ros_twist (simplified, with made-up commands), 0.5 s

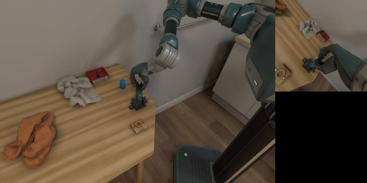R 493 -45 934, 0 1 -100, 85 -53 0, 24, tips 13 28 124, 24 65 125, 7 68 125, -10 43 56, -22 42 51. Base. Camera 435 525 1469, 8 -70 -71, -99 -15 4

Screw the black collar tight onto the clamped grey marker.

twist: {linear: {x: 0.000, y: -0.005, z: -0.001}, angular: {x: -0.01, y: 0.00, z: -2.09}}
gripper: {position: 0.009}
thumb: {thumb_x: 0.003, thumb_y: 0.001, thumb_z: 0.000}
index: {index_x: 0.000, index_y: 0.000, index_z: 0.000}
middle: {middle_x: 0.000, middle_y: 0.000, middle_z: 0.000}
ring: {ring_x: 0.000, ring_y: 0.000, ring_z: 0.000}
little: {little_x: 0.000, little_y: 0.000, little_z: 0.000}
cmd_vel: {linear: {x: 0.000, y: 0.000}, angular: {z: 0.000}}
